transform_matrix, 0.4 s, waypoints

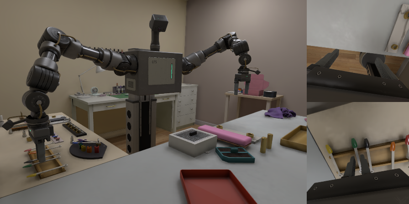R 348 -712 37, 0 0 -100, -99 -11 0, 16. L 433 418 212, 0 0 -100, 0 -100 0, 110. Base. Camera 1108 -757 365, -80 57 -18, 58 82 2
right matrix: 0.109 -0.994 -0.003 0.348 -0.994 -0.109 0.000 -0.712 0.000 0.003 -1.000 0.037; gripper: 0.016
left matrix: 1.000 0.001 0.000 0.433 0.001 -1.000 0.000 0.418 0.000 0.000 -1.000 0.212; gripper: 0.110
base: 0.000 0.000 0.000

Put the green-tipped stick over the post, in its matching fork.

right matrix: 0.110 -0.994 -0.001 0.348 -0.994 -0.110 -0.003 -0.712 0.002 0.001 -1.000 0.027
left matrix: 1.000 0.001 0.000 0.433 0.001 -1.000 0.000 0.419 0.000 0.000 -1.000 0.212
base: 0.000 0.000 0.001
